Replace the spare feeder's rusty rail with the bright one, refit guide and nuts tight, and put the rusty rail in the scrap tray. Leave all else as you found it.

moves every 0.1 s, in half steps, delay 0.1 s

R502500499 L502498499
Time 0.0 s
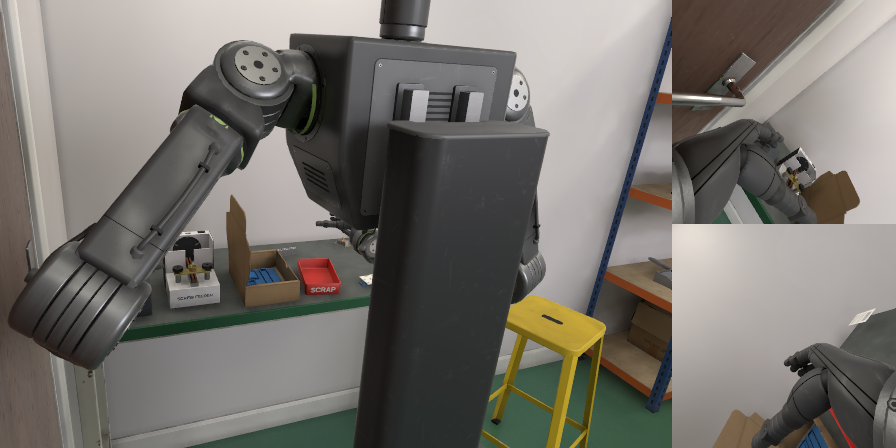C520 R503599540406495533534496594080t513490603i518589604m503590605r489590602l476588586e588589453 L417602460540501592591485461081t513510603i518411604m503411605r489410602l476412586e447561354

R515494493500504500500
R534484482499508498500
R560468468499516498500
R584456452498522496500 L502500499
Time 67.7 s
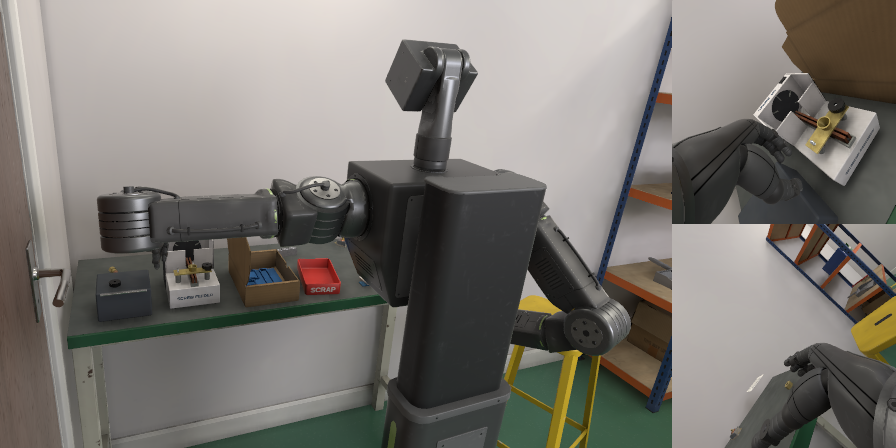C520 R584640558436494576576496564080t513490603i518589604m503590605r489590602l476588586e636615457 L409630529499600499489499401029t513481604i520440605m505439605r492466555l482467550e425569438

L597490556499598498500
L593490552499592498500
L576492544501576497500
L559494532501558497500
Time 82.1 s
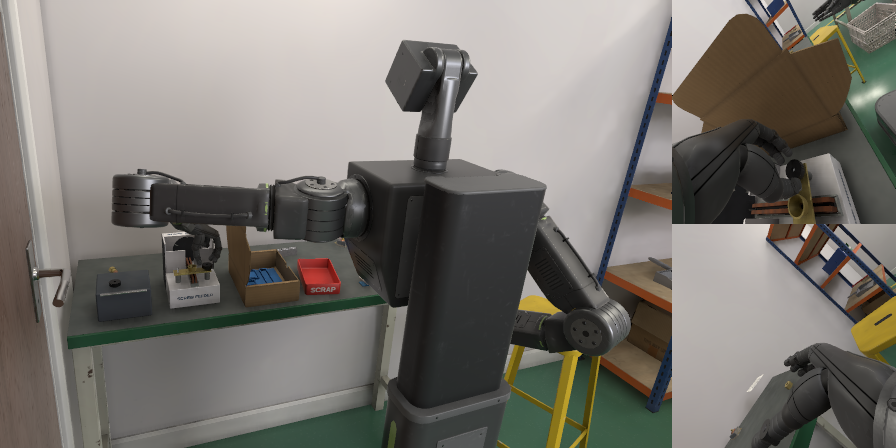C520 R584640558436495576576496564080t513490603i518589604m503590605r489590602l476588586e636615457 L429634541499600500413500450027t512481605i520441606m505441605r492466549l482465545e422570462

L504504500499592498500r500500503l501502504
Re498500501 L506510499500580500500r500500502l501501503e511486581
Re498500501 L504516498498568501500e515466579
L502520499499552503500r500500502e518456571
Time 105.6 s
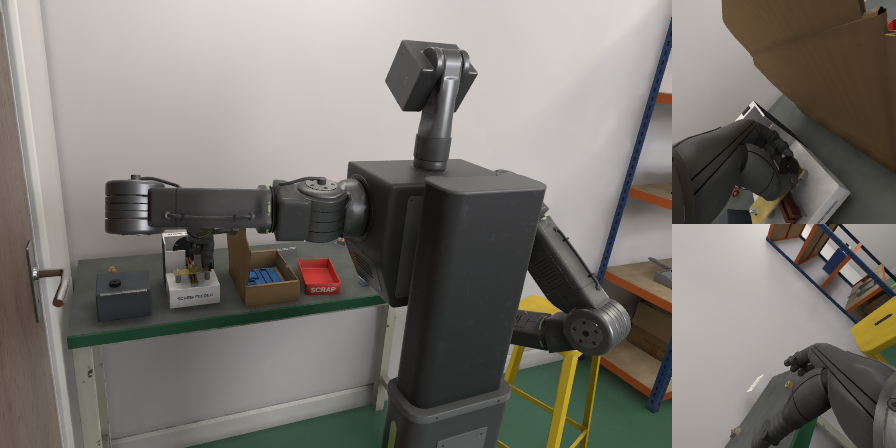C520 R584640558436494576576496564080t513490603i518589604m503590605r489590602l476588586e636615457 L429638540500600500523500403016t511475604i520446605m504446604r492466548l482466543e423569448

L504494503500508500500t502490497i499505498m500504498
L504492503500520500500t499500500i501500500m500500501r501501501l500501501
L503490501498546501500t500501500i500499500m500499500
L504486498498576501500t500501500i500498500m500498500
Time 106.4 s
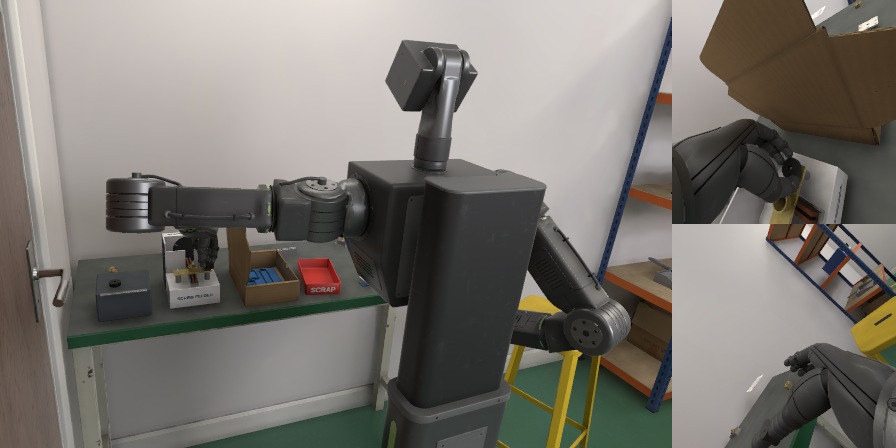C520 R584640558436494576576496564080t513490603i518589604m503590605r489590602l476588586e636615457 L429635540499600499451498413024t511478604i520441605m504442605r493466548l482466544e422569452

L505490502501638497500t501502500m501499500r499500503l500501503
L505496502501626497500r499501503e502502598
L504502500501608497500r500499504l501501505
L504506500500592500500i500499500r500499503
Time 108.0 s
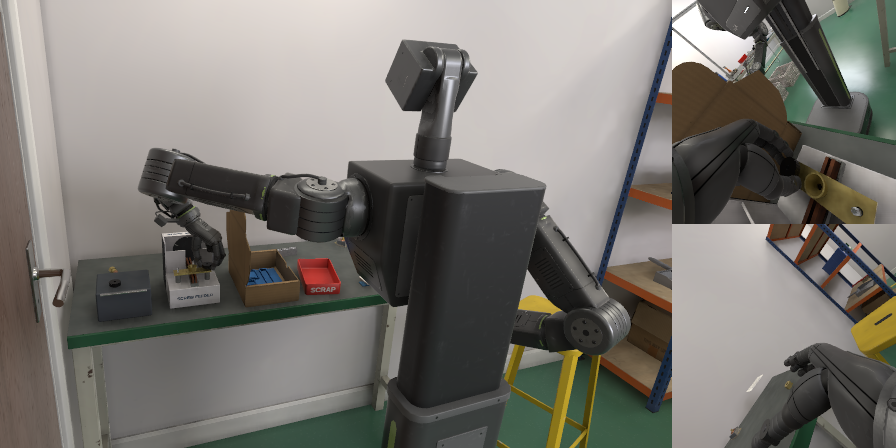C520 R584640558436495576576496564080t513490603i518589604m503590605r489590602l476588586e636615457 L429638541500600500401500511021t512477605i520444606m505445606r492466555l482467550e425565482

L502498499500448500500t501488496i499505498m500505497r500500499l500500499
L502498499500412500500t502480493i499508497m500509495r500500497l501500498e482510418
L502498499500386500500t503480493i499509497
L503496496500378500500t504475490i498512496m499511496l501500498
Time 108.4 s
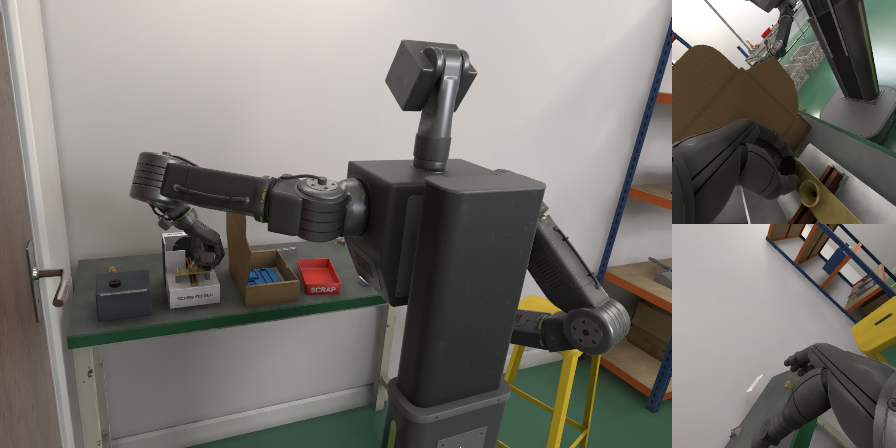C520 R584640558436495576576496564080t513490603i518589604m503590605r489590602l476588586e636615457 L428638541499600499408499461017t511475604i520445605m505446604r492466553l483467548e423566471

L504496498500374500500t506474489i498513496m499512495r500500498l500500498e493508391
L504496498500374500500t506473489i498514496m499513495r500500498
L503498501502378499500r500500498l500500498e502508415
L504498500503386501500t506476491i498513496m500511496r500500498
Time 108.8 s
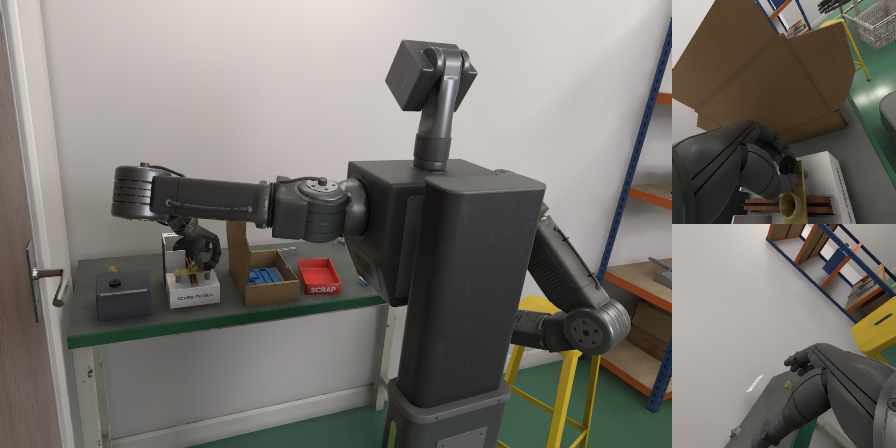C520 R584640558436494576576496564080t513490603i518589604m503590605r489590602l476588586e636615457 L428638541499600498450498413015t511474604i521445605m505447604r492466551l482467546e422567454

Re500500500 L504498500503390501500t506479492i498511496m500510496r500500498l501499498e506516451
L504498500503392501500t505482494i498509497m500507497r500500498
L504496503504406500500t505486496i498507498m500506498r500499498l500499498
L504496503504440500500t505488496i498506498m500505498
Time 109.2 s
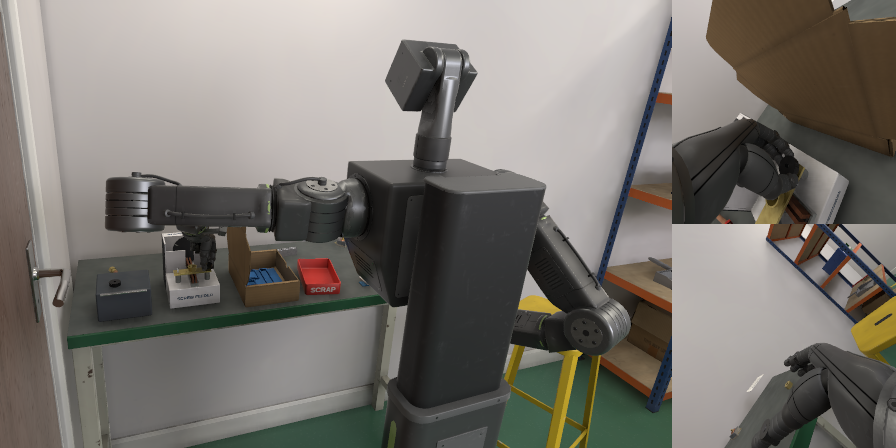C520 R584640558436494576576496564080t513490603i518589604m503590605r489590602l476588586e636615457 L429638541500600499517499401017t511475604i520445605m505447605r492466548l482466544e423569448

hold
Lt505488496m500504498r499499499l500499499
Lt504485495i499507498m500506498
Lt505478492i499510497m500508497
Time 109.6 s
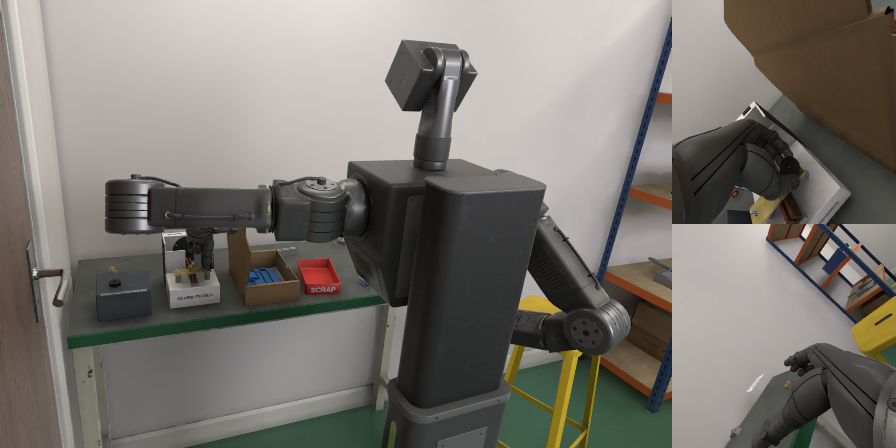C520 R584640558436494576576496564080t513490603i518589604m503590605r489590602l476588586e636615457 L428638541501600500523500403017t512476604i520445605m505447605r491465547l482465543e423569448

L505496502499506503500t502487497i499506499m500504499
L505494502501516502500t500499500i500501500m500500499r501500500l500501500
L504492500498538501500t500501500i500499500m500499500
L504488498498570501500t500502500i500498500m500498500
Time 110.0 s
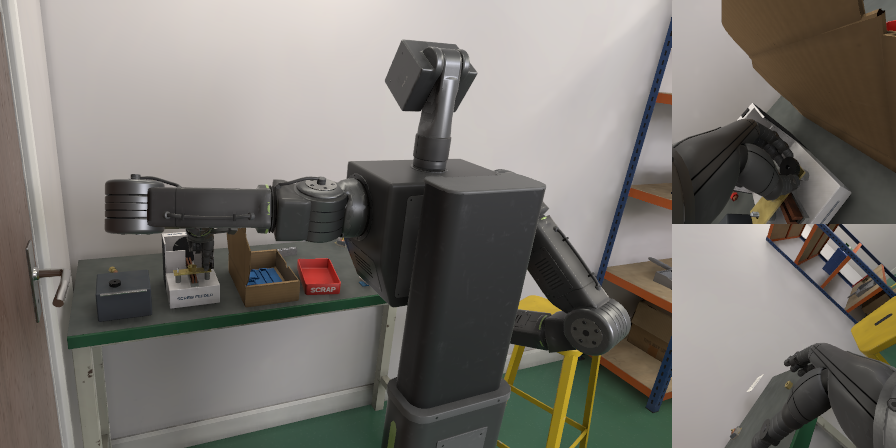C520 R584640558436495576576496564080t513490603i518589604m503590605r489590602l476588586e636615457 L429637541500600499510499401020t512478605i520444605m505446605r492465547l482466543e423569448

L504484498498596501500t501502500i500498500m500498500
L504480498500616500500t500503500i500497500m500498500
L504478500502624499500m500498500
L505482502504634498500i500500499m500499499
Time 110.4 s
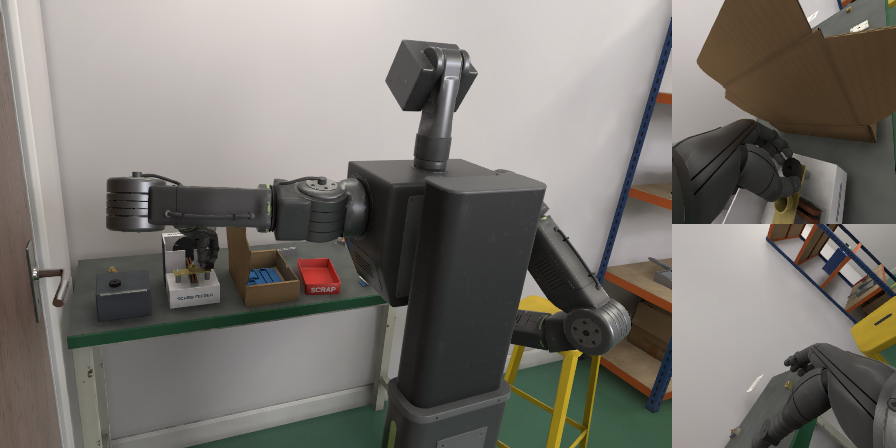C520 R585640558436494576576496564080t513490603i518589604m503590605r489590602l476588586e636615457 L429635540499600498455498411025t512480604i520441605m505443605r492465547l482466543e422569451

L504488503503638496500t500501500i500500499m500498500r499501503l500500503
L505496502501628497500i500499500l500501502
L505500502501610497500i500499501r500502504l501501505e506506592
L504504500500592500500m501499500r500501505
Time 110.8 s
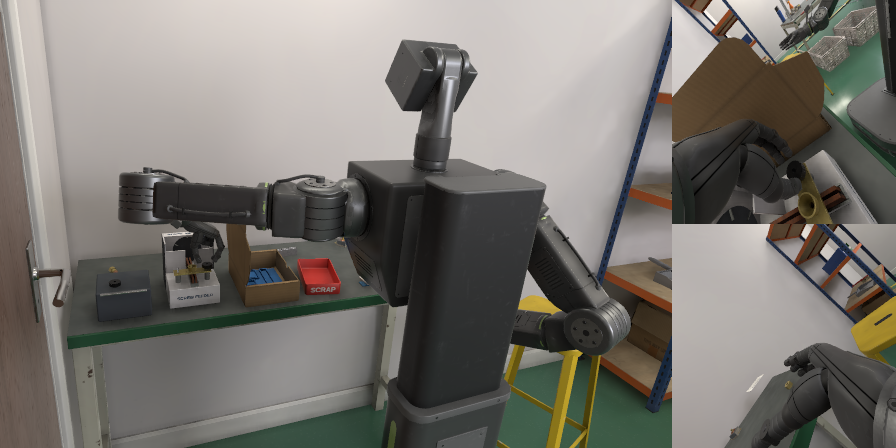C520 R584640558436495576576496564080t513490603i518589604m503590605r489590602l476588586e636615457 L429634541500600501404500472027t512480604i520441605m505441605r492466551l482467546e422570467

Re500500500 L504510498498582501500e513482584
Re499500498 L504518498498566501500e516466581
L502520499498550501500r500500502l500500501e518460571
L499514498499530503500l500500501e513470547
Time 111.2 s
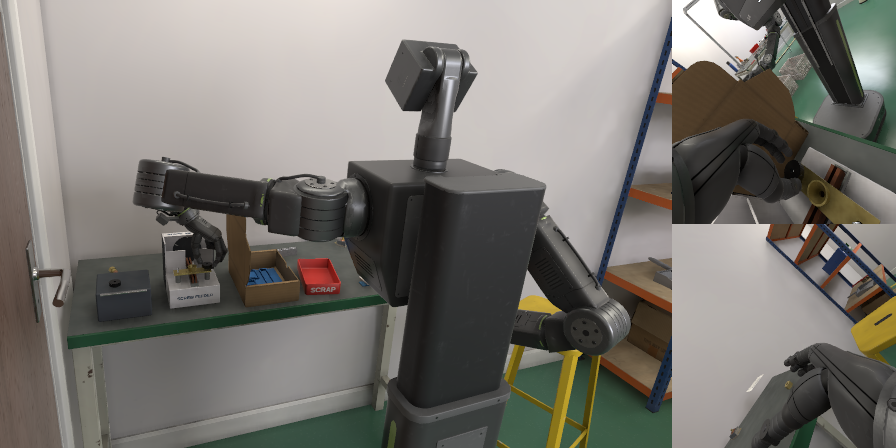C520 R584640558436495576576496564080t513490603i518589604m503590605r489590602l476588586e636615457 L429637541501600500401501510027t512481604i520441606m506441605r492467555l482467549e425566480

Ll500500501
L501500497l500500501
L503498496500500500500
hold
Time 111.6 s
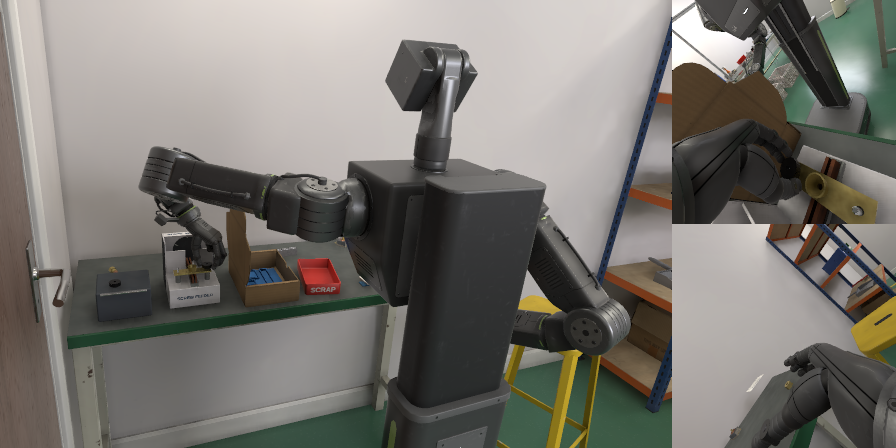C520 R584640558436494576576496564080t513490603i518589604m503590605r489590602l476588586e636615457 L429637541500600500401500514027t512481604i520441606m506441605r492467555l482467550e426564483

L502500499t501496500i500504500m500503500
L502500499500498500500t501495500i500506500m500504500
L499498498500494500500t500495500m500504500
L501498497500490500500t500501500m500504500
L501498497500478500500t501492498i499504499m500502499
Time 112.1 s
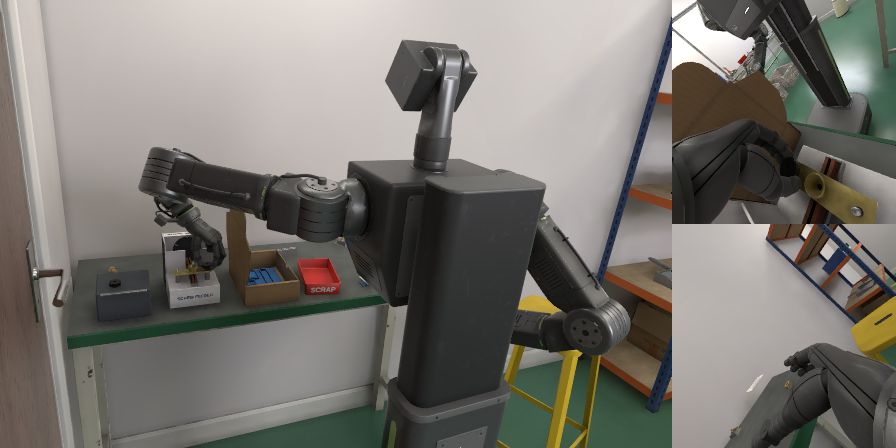C520 R584640558436495576576496564080t513490603i518589604m503590605r489590602l476588586e636615457 L429638541500600500401500512021t512478605i520445606m506444605r492467555l482467550e425565482

L501500497500444500500t502483495i499509497m499506498r500500498l500500498
L502500499501410502500t503479493i499510497m499507497l501500498e480514414
L502498499501384502500i499509497r500500497
L502496499500376500500t503479492i498511496m500509496l501499498
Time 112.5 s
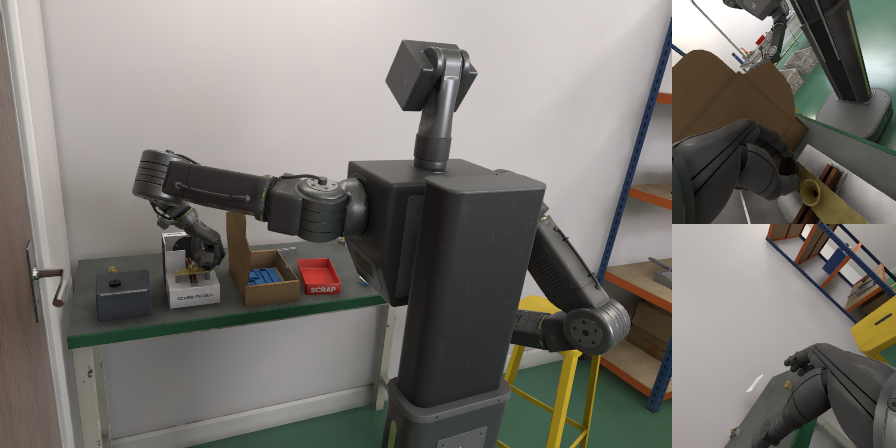C520 R584640558435495576576496564080t513490603i518589604m503590605r489590602l476588586e636615457 L429638541499600499403499477017t512476604i521447605m505446604r492467554l482467548e423566470

L502496499502374499500t504478492i497512496m500510496r500500498e494508388
L502498499502376499500t504476491i497514495m500511495r500500498l500500498
L503498501503380501500r500500498l500500498e501510418
L504498500503386501500t504479492i498513495m500510496r500500498
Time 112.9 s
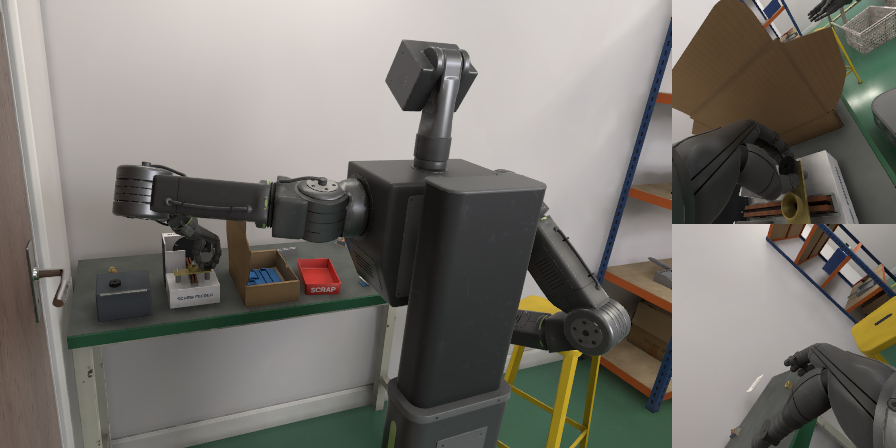C520 R585640558436494576576496564080t513490603i518589604m503590605r489590602l476588586e636615457 L429638541499600498452498413016t512475604i520447605m505446604r492467551l482467546e422567454

Re500500500 L504498500502390499500t504481493i498512496m500509497r500500498l500500498e505514454
L504498500502392499500t504482494i498511496m500508497r500500498
L503496501503410501500t504483495i498510497r500499498l500499498
L502496504504444503500t504484495m500508497
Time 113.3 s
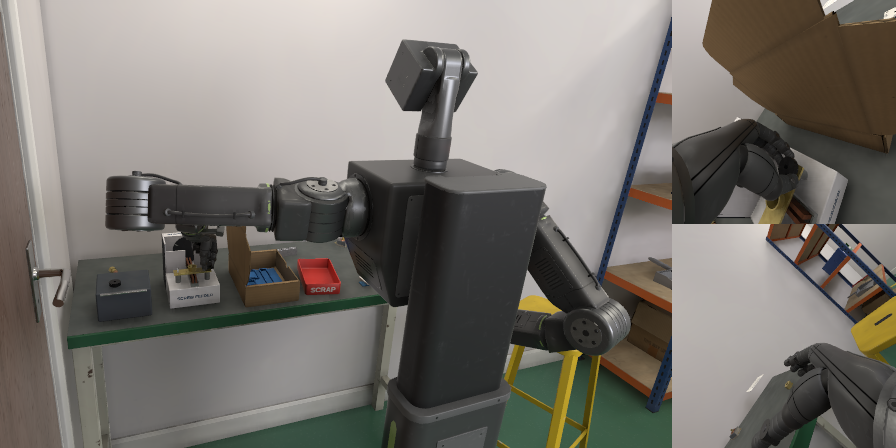C520 R584640558436495576576496564080t513490603i518589604m503590605r489590602l476588586e636615457 L429638541501600499512499401016t511475604i521447605m505445605r492467549l482467544e423569448

Lt504485495i498509497
Lm500507497r499499499l500499499
Lt504490497i498506498m500503499
hold
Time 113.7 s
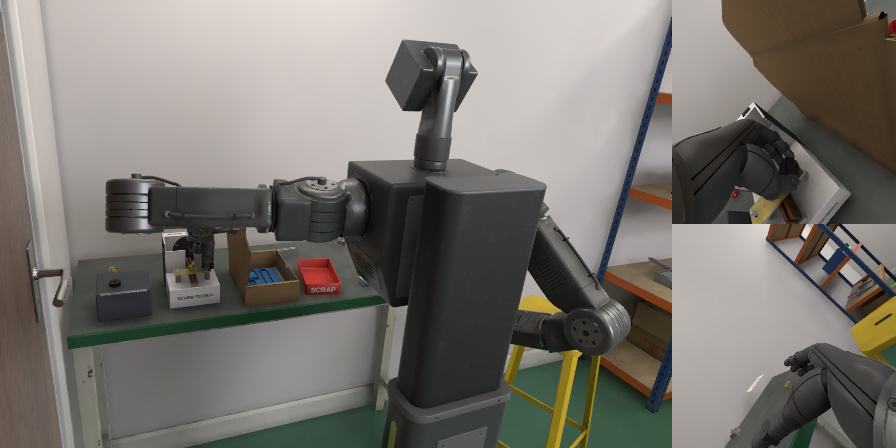C520 R584640558436494576576496564080t513490603i518589604m503590605r489590602l476588586e636615457 L429638541500600500523500403017t512476604i520447605m505446604r491465547l482465543e423569448

Lt504488497m500504499r500499499
Lt503485496i499507498m500505498
L503496501t503484496i499508498m500506498
Lt503484495r500499500
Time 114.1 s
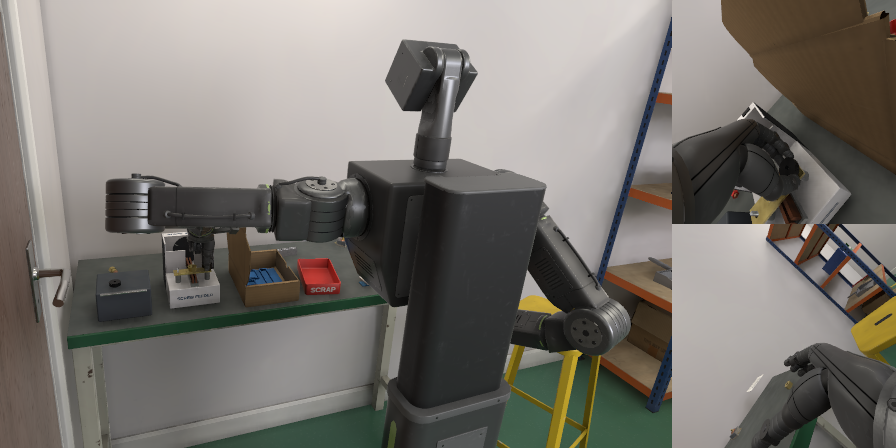C520 R584640558436494576576496564080t513490603i518589604m503590605r489590602l476588586e636615457 L429638541500600500523500403017t513476604i520447606m505446605r492464547l482465542e423569448

Lt503482494i498509497
Li498510497m500507497
hold
Li499509497
Lt502487496i499507497m500504498
L503494501500510500500t501496499i500502499m500501499
L503492501500526500500t500501500i500499500m500499500
L504490498500558500500t500501500i500498500m500499500
L504486498498586501500t500501500i499498500m500498500
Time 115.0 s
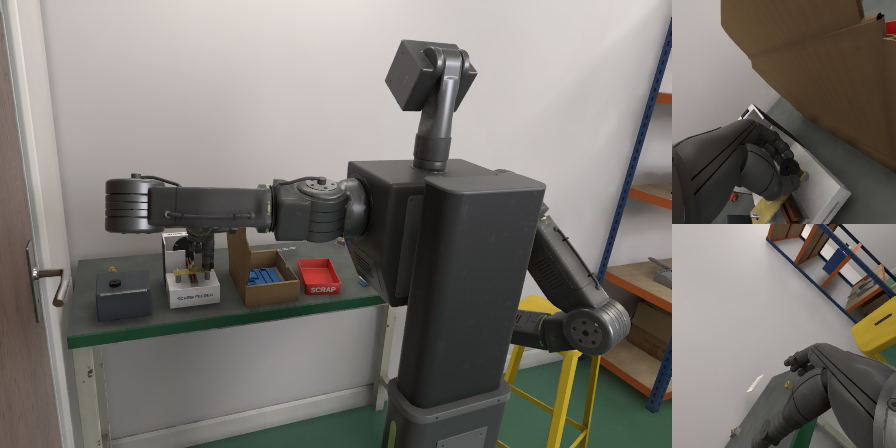C520 R584640558436495576576496564080t513490603i518589604m503590605r489590602l476588586e636615457 L429637541500600500514500401020t513478605i520447605m505445605r492464547l482465542e423569448

L502482499500608500500t500502500i499497500m500497500
L501480502502622499500t500503500i500496500m500496500
L503482501502630499500i500497500m500498500
L503486501501638497500i500497500r500500501l500500502
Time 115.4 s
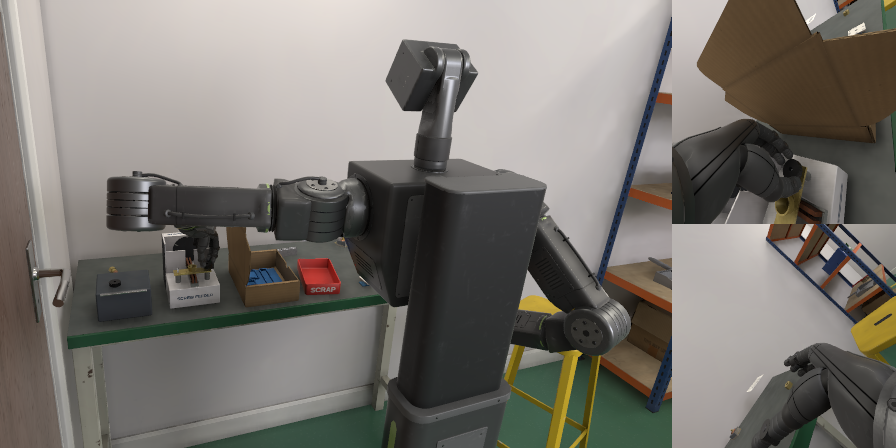C520 R584640558436494576576496564080t513490603i518589604m503590605r489590602l476588586e636615457 L429634541499600499445498417026t513480605i520442605m505441605r492464547l482465542e422569453

L504492500501634497500i500498500r500502505l500501502
L505498502501616497500m501499500r500501504l501502505
L506504499499596498500r500502506l500501503e508504583
L505508497500584500500l501502503e509492582
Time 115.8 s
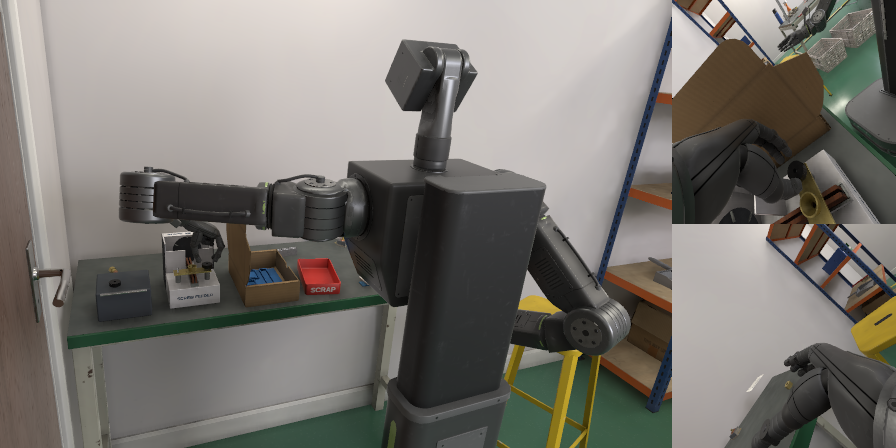C520 R584640558436495576576496564080t513490603i518589604m503590605r489590602l476588586e636615457 L429634541500600501404500473028t513481604i520440605m505441605r492465551l482467546e423570469

Re500500500 L504512498498572501500r500501504l500501502e515470579
L502520499498558501500r500500502l501501502e518462577
L500518500499538503500e515466557
Ll500500501e509480533
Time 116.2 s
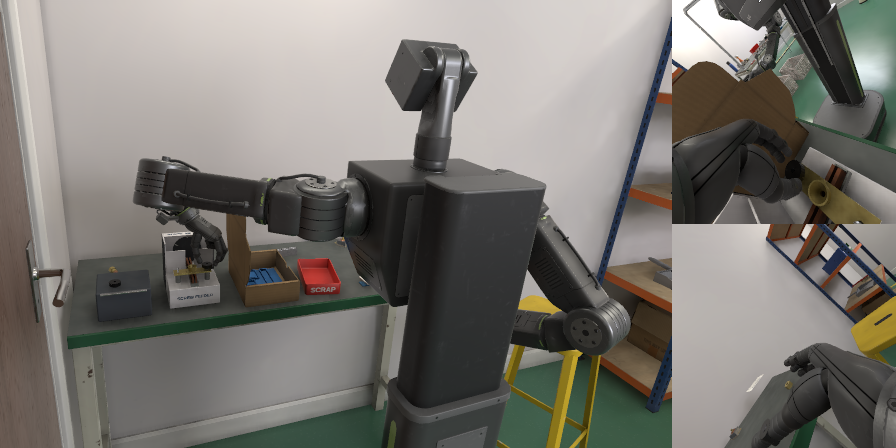C520 R584640558436495576576496564080t513490603i518589604m503590605r489590602l476588586e636615457 L429636541501600500400501508028t513481605i520440605m506440605r492466555l482468548e425565482

L501504497501508502500l500500501
hold
hold
hold
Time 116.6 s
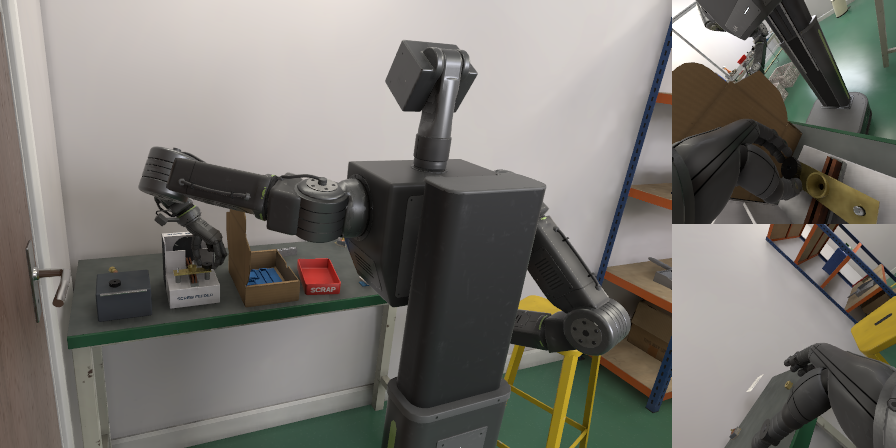C520 R584640558436495576576496564080t513490603i518589604m503590605r489590602l476588586e636615457 L429637541500600500401500514028t513481605i520440605m506440605r492466555l482468549e426564483

L502498499
hold
hold
L503498496
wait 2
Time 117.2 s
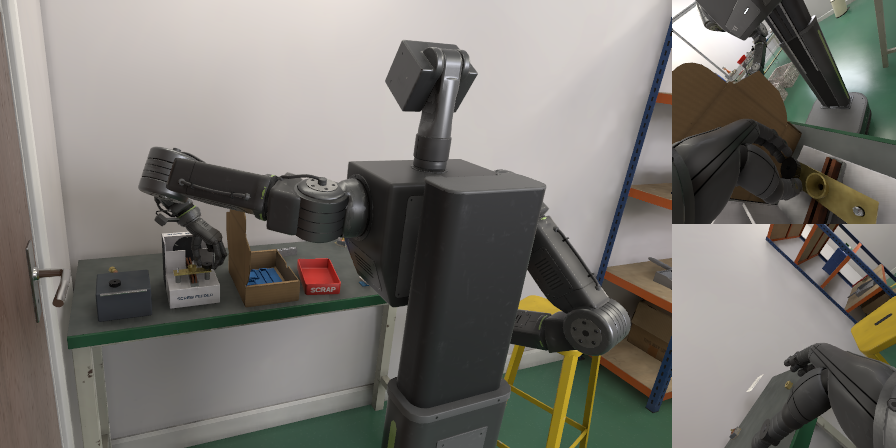C520 R584640558436495576576496564080t513490603i518589604m503590605r489590602l476588586e636615457 L429637541500600500401500514028t513481605i520440605m506440605r492466555l482468549e426564483

hold
L501498497500498500500t500496500i500503500m500503500
L499498498500496500500t500495500i500505500m500504500
L499498498500490500500t500495500m500504500
L501498497500480500500t500501500i500505500m500504500
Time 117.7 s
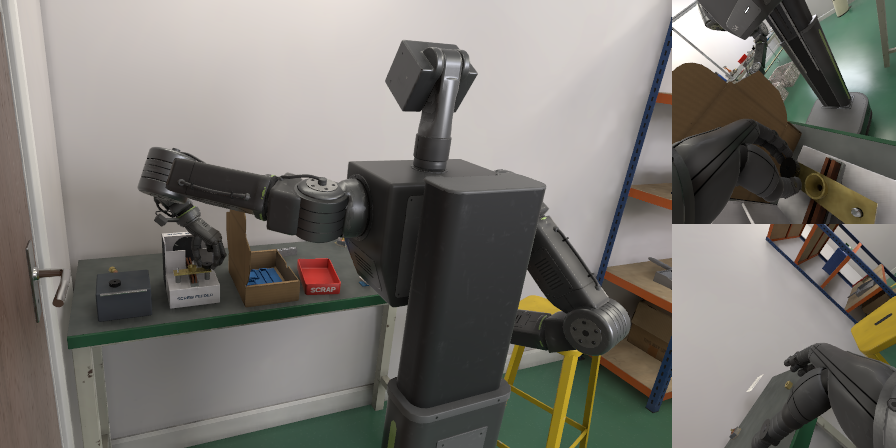C520 R584640558436495576576496564080t513490603i518589604m503590605r489590602l476588586e636615457 L429637541500600500401500510021t512478605i520445605m506444605r492466555l482468549e425564482

L503500496500448500500t501496499i500501500m500501500
L504500498500412500500t502485496i499505498m499505498r500500498l500499499e481514416
L502498499500386500500t503475491i499510496m499509496l501500498
L502496499500376500500t503473490i499512496m499511495r500500497e485518383
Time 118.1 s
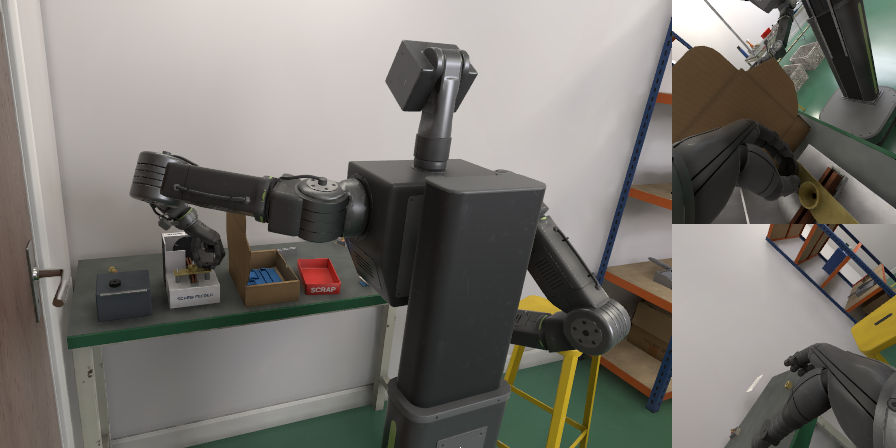C520 R584640558435495576576496564080t513490603i518589604m503590605r489590602l476588586e636615457 L429638541499600499405499469017t512476604i519447605m505445604r492466554l482467549e423566471

L502496499502374499500t503474489i499512496m500512495l501500498
L502496499503376501500t503474489i498513495m500514494r500500498l500500498
L503496501503380501500r500500498
L504496500503386501500t503476490r500500498l500500498e504502438
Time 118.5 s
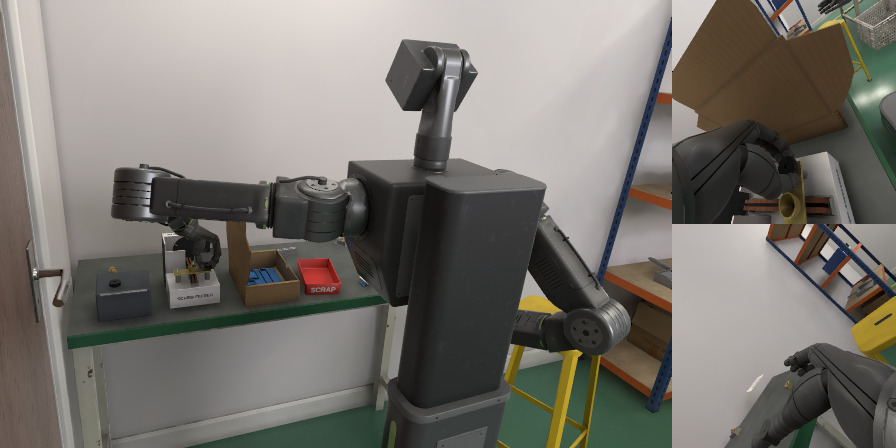C520 R585640558436494576576496564080t513490603i518589604m503590605r489590602l476588586e636615457 L429638540499600498458498409016t512474604i521447605m506445605r492466551l482467546e422567454

Re502500499 L504496500502390499500t503478491i497512496m499513495r500500498e507514453
L504496500502392499500t503479492i498510497m499512495r500500498l500499498
L503496501503406501500t503480493r500500498
L501496502504440503500t503482494m499512496r500499498
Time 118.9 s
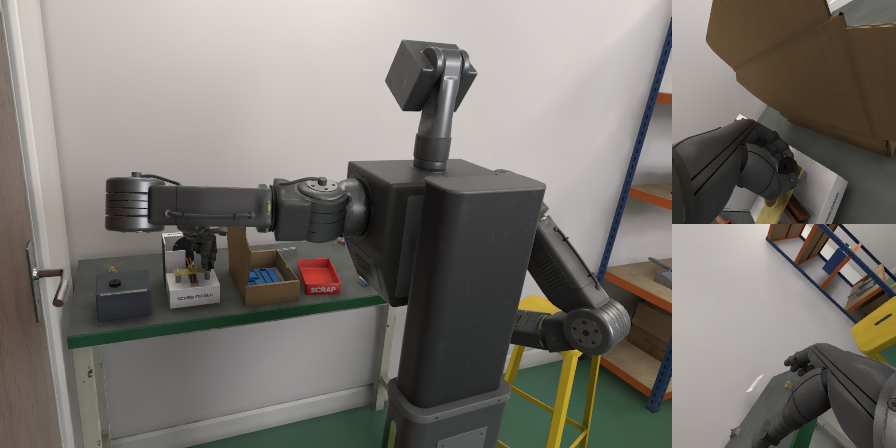C520 R584640558436495576576496564080t513490603i518589604m503590605r489590602l476588586e636615457 L429638541501600499516499401016t511475604i520447605m506445605r492466549l482467544e423569448

Li498509497m499511496l500499499
Lt504483494i498508497m499510496
L502496499500498500500t503484495i498507498m499509496r499499499
Lt503485495l500499499
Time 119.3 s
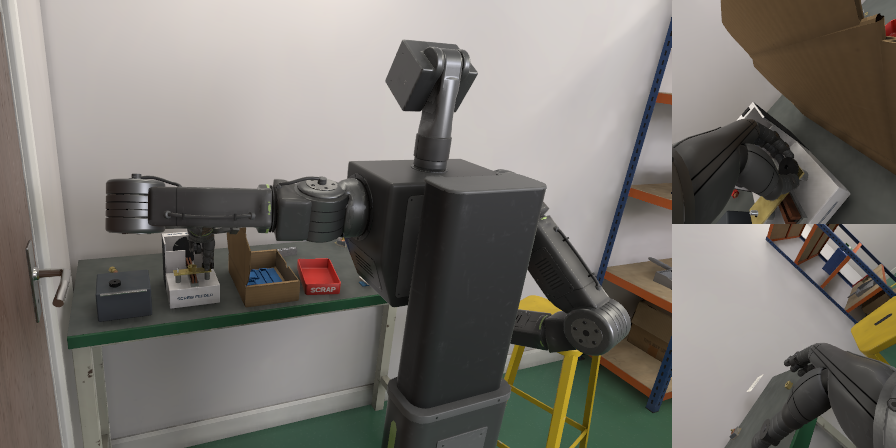C520 R584640558436495576576496564080t513490603i518589604m503590605r489590602l476588586e636615457 L429638541500600500523500403017t512475604i520447605m506445605r492465548l482466543e423569448

hold
Lt502484495r500499499
L502496499500506500500t501491498i499504499m499505498
L502496499500516500500t500499500i500501500m500501500r500500501
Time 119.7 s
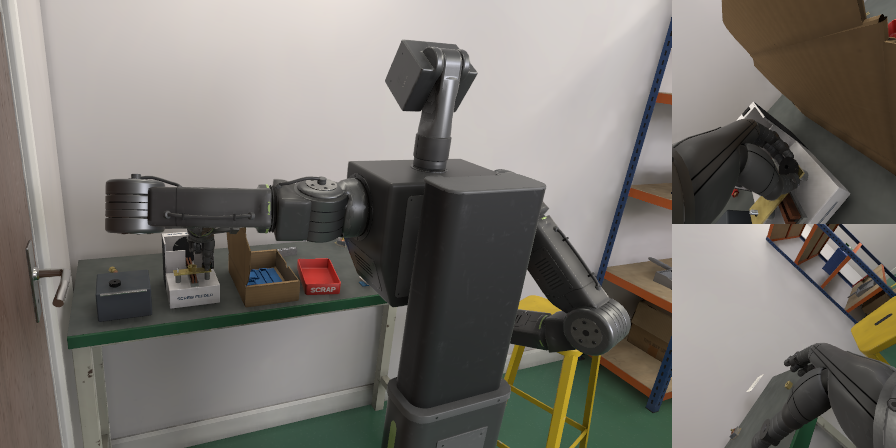C520 R584640558436495576576496564080t513490603i518589604m503590605r489590602l476588586e636615457 L429638541500600500523500403017t513476604i520447605m506445605r491464547l482465543e423569448

L504494498500538500500t500501500i500499500m500499500r500501501l500501501
L504490498500568500500t500501500i500498500m501498500
L501486497500592500500t500502500i500498500m500498500
L500482500500610500500t500503500i500498500m500498500
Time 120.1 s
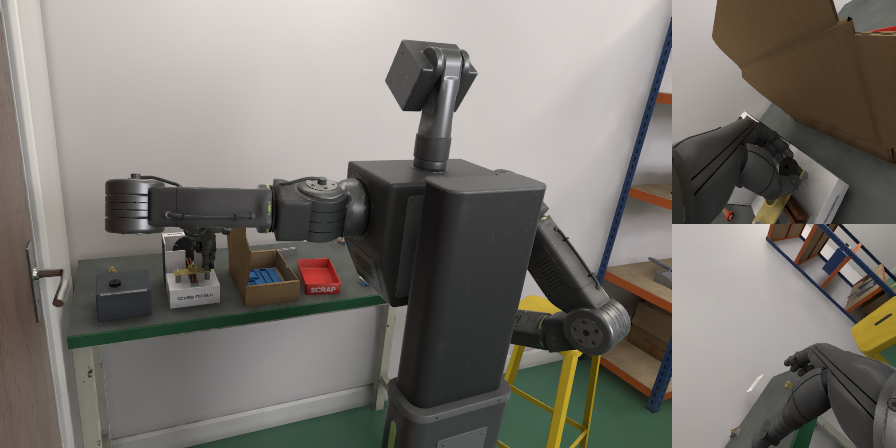C520 R584640558436494576576496564080t513490603i518589604m503590605r489590602l476588586e636615457 L429636540500600499482499402023t513478605i520443606m506442605r491465548l481466543e423569448

L503480501502622499500t500503500i500497500m500497500
L505482502502632499500i500498499m500497499
L505488502504640498500m500499500
L505494502502632499500t500501500r500500503l500500502
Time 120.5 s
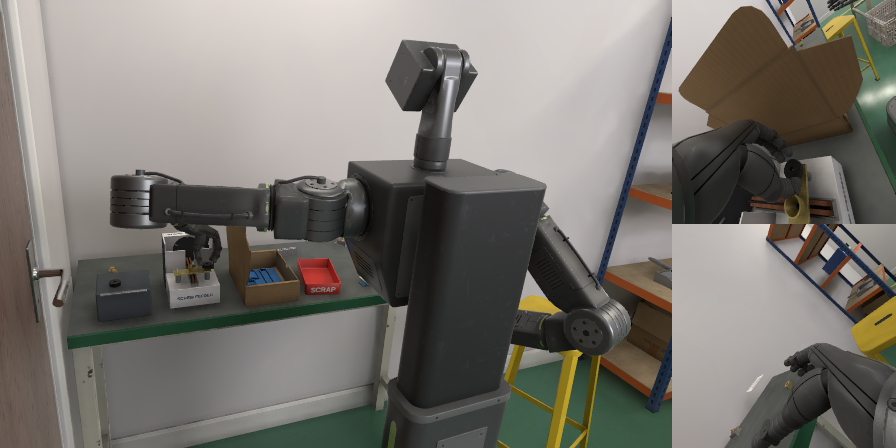C520 R584640558436494576576496564080t513490603i518589604m503590605r489590602l476588586e636615457 L429634540499600500418499442028t513480604i520441605m506440605r491465548l481466543e422569458

L505500502501616497500r500501503l501501502e505504597
L504506500499598498500i500500501l501502503
Re501500502 L504512498498584501500r500501504l501501504e515480588
Re502500504 L504518498498568501500r500500504e516468581
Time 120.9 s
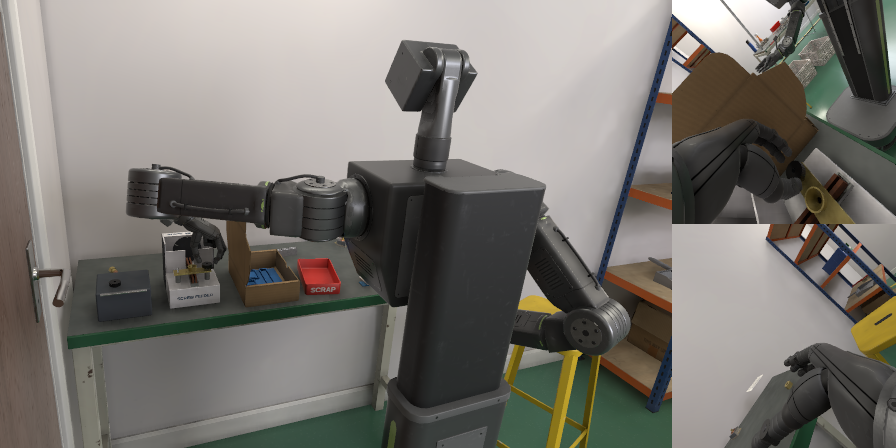C520 R584640558436495576576496564080t513490603i518589604m503590605r489590602l476588586e636615457 L429635541501600500400501497028t513481604i520440606m506440605r492467552l482468547e423570474

L502518499499550503500e517462569
L501514497l500500502e511478541
L501506497r500500501e506486517
Le501496506
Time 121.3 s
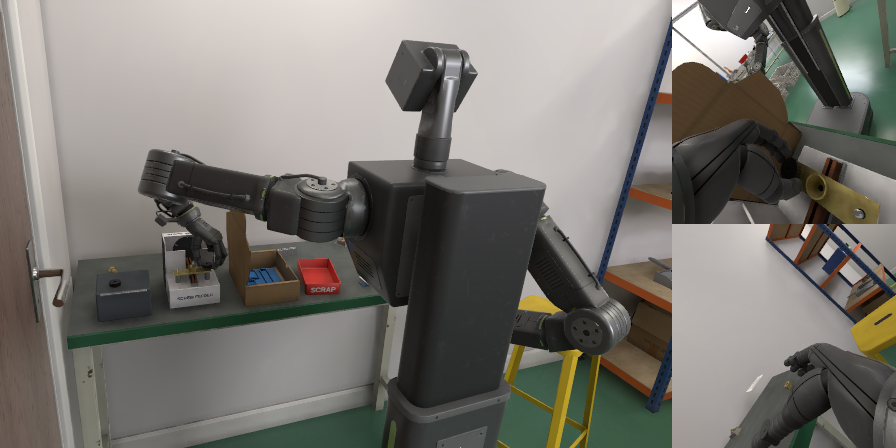C520 R585640558436495576576496564080t513490603i518589604m503590605r489590602l476588586e636615458 L429638541500600500401500513028t513481605i520441606m506440605r492466555l482467550e425565482

L501498497500500500500
hold
hold
L502498499500498500500t500495500i500506500m500505500
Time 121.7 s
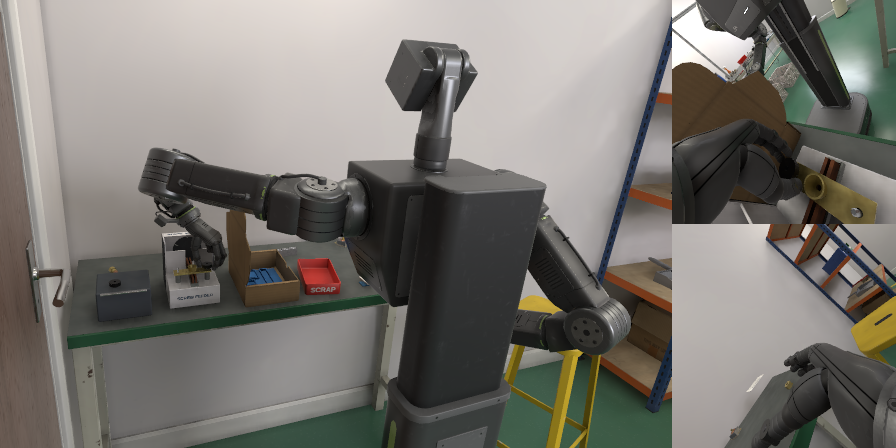C520 R584640558436495576576496564080t513490603i518589604m503590605r489590602l476588586e636615458 L429638541500600500401500513028t513481604i520441606m506440605r492466555l482467550e426565483

L499498498500496500500
L499498498500490500500t500495500m500505500
L499498498500480500500t500497499i500502499m500501499
L502498499501448502500t501489497i499506498m499504498r500500499l500500499
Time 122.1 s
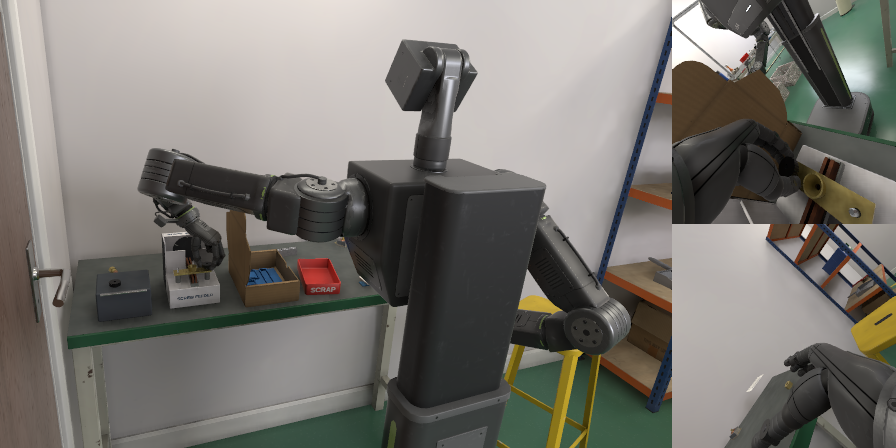C520 R584640558436495576576496564080t513490603i518589604m503590605r489590602l476588586e636615458 L429638541500600500400500506020t512478605i520445606m506444605r492466555l482467550e425565481

L502498499501414502500t502482494i499509497m499508497r500500497l501500498e481512416
L502498499500388500500t503480493i498510496m499509496
L501496497500376500500t503479493i498512496m500509497l501499498
L502496499502374499500t504477492i498513496m500510496r500500498l501500498
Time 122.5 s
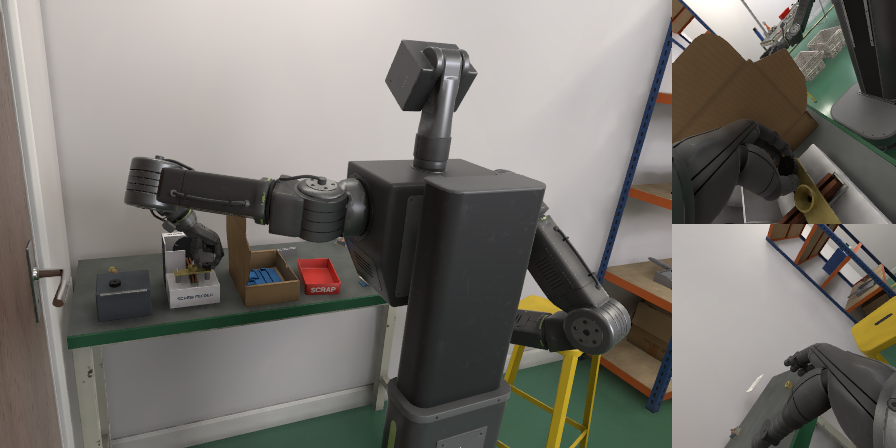C520 R584640558436494576576496564080t513490603i518589604m503590605r489590602l476588586e636615458 L428638541499600499412499453017t511475604i520446605m505446604r492466553l483467548e422566466

L504498498503374501500t505475490i498515495m500511495r500500498e499506399
L504498498503380501500t505474489i498516494m500512494r500500498l500500498
L504498498502386499500t504477491i498514495m500510496r500500498l500500498e504510434
Re499500498 L504498500502390499500t504480493i498513496r500500498e506516451
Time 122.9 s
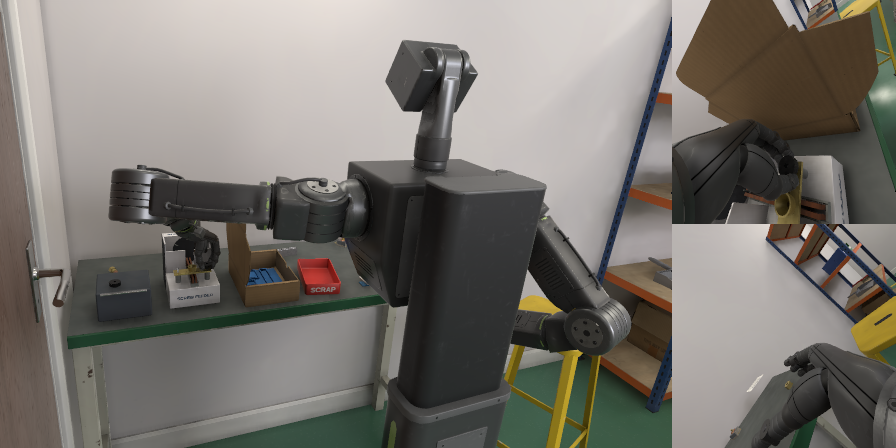C520 R584640558436494576576496564080t513490603i518589604m503590605r489590602l476588586e636615458 L428638541499600498466498406016t511475604i521446605m506446604r492466550l482467546e422567452

L504498500502392499500t504482493i497512496m499508497r500500498l500500498
L504496500503408501500t505483494i497511496r500499498
L503496501503440501500t505486495i498509497m499506497l500499499
Lt505486496m500506498
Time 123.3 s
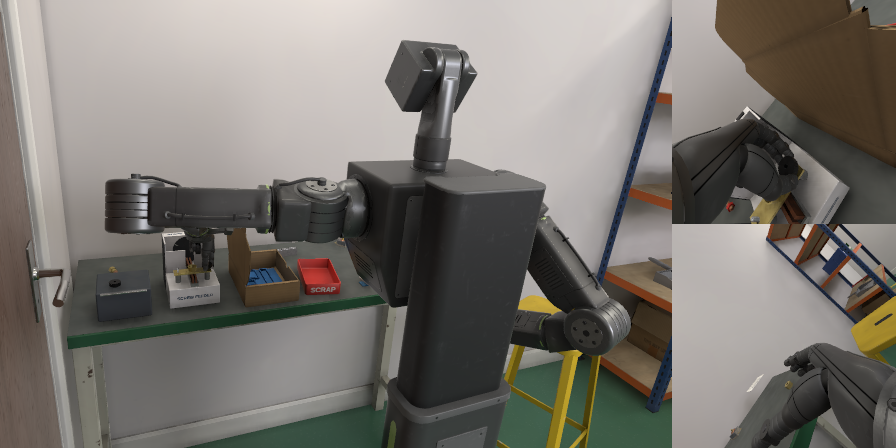C520 R584640558436495576576496564080t513490603i518589604m503590605r489590602l476588586e636615457 L429638541501600500520499402017t511476604i520446605m505446605r492466548l482467544e423569448

Lr500499499
Lt504482495i498511497m500507498l500499499
Lt504482494
L503496501501506502500t502490497i499506498m500504498
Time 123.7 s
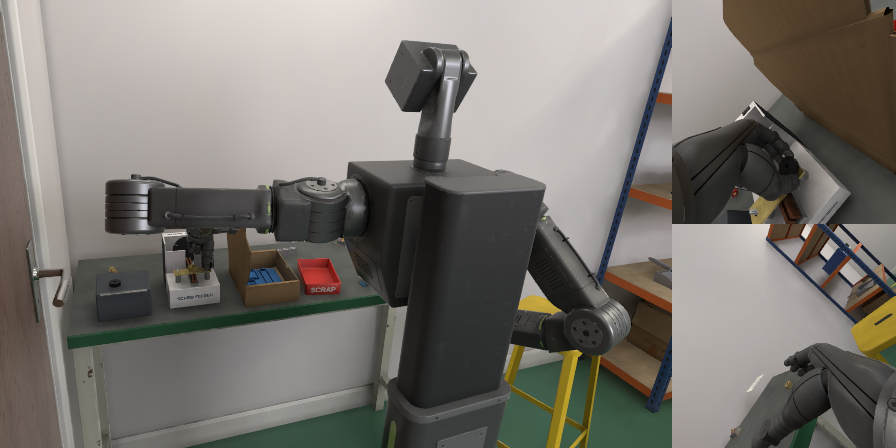C520 R584640558436495576576496564080t513490603i518589604m503590605r489590602l476588586e636615457 L429638541501600500523500403017t512476604i520446606m505447605r492465547l482466543e423569448

L503494501501516502500t500499500i500501500m500500499l500501501
L504492498498538501500t500501500i500499500m500499500r500500501
L504488498498570501500t500501500i500498500m500498500
L504484498498596501500t500502499i500498499m500498500
